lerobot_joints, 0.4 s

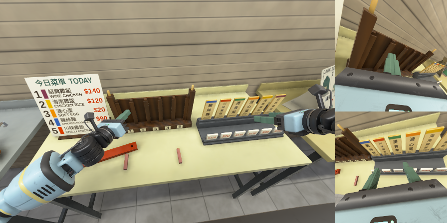R joints 14 53 26 131 -119 74 12, 456 -407 1019, 74 20 -64, 20 -98 -6, 64. L joints 57 43 -56 113 -17 -31 -92, 589 122 968, 89 -45 -10, -40 -85 34, 0. Torso joints 446. Base. Head -7 44. Camera 172 -9 1363, 71 -8 -69, -11 -99 0
{"right_j1.pos": 13.9, "right_j2.pos": 52.7, "right_j3.pos": 25.9, "right_j4.pos": 131.4, "right_j5.pos": -118.5, "right_j6.pos": 74.2, "right_j7.pos": 11.9, "right_grip.pos": 59, "left_j1.pos": 56.6, "left_j2.pos": 42.6, "left_j3.pos": -56.1, "left_j4.pos": 113.0, "left_j5.pos": -16.8, "left_j6.pos": -31.4, "left_j7.pos": -91.7, "left_grip.pos": 0, "t1.pos": 445.9, "forward.pos": 0.0, "left.pos": 0.0, "turn_left.pos": 0.0, "pan.pos": -6.5, "tilt.pos": 44.0}

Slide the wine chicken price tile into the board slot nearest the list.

{"right_j1.pos": 19.1, "right_j2.pos": 52.1, "right_j3.pos": 9.0, "right_j4.pos": 124.4, "right_j5.pos": -136.5, "right_j6.pos": 74.8, "right_j7.pos": 21.3, "right_grip.pos": 55, "left_j1.pos": 56.5, "left_j2.pos": 42.5, "left_j3.pos": -56.1, "left_j4.pos": 112.9, "left_j5.pos": -16.9, "left_j6.pos": -31.3, "left_j7.pos": -91.7, "left_grip.pos": 0, "t1.pos": 446.5, "forward.pos": 0.0, "left.pos": -0.2, "turn_left.pos": 0.0, "pan.pos": -6.5, "tilt.pos": 44.0}
